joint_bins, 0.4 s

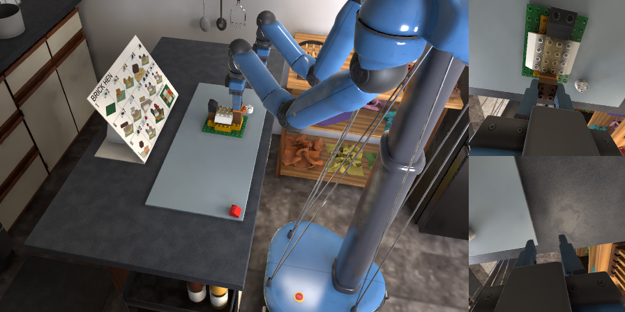R joints 41 9 104 0 -113 -41, 383 -481 1000, 0 -1 -100, 0 -100 1, 41. L joints -48 32 75 0 -106 47, 438 -188 1028, 0 0 -100, -2 -100 0, 30. Torso joints 820. Base. Camera 251 957 1910, 12 -70 -71, -98 -19 2

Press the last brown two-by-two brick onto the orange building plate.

128 128 128 128 128 128 112 128 128 129 128 127 128 120 128 128 128 128
